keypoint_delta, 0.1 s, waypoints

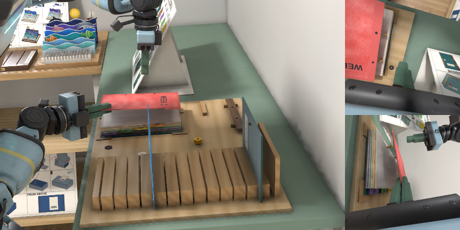R -201 542 1372, 76 8 64, 3 -100 9, 1. L -106 510 1574, -9 100 -1, -6 0 100, 0. Base. Camera 628, -2 38 92, 100 5 0

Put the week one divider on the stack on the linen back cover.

R500508512500495501500504500 L499500500501500504502500495 B500500500
